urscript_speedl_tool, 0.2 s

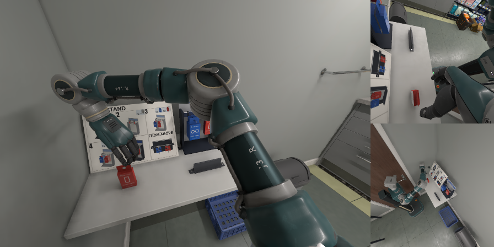R -210 297 335, -24 95 20, 89 30 -35, 78, tips 15 0 125, 21 93 126, 4 93 126, -13 94 122, -28 95 107. Base. Head -24 30. Camera 511, 0 50 86, 100 0 0

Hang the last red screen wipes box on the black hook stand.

speedl(in_tool([-0.037, 0.018, 0.086, -0.06, 0.47, -0.82]), a=5)
rq_move(49)
set_thumb([0.000, 0.000, 0.000])
set_index([0.000, 0.000, 0.000])
set_middle([0.000, 0.000, 0.000])
set_ring([0.000, 0.000, 0.000])
set_little([0.000, 0.000, 0.000])
set_base([0.000, 0.000, 0.00])
set_head([0.00, 0.00])
